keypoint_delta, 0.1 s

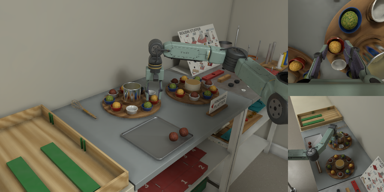R 61 570 1135, 0 100 0, -100 0 -3, 47. Base. Camera 1445, 1 45 89, 100 -2 0

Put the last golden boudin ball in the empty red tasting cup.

R501493497496500500505500501 B500500500
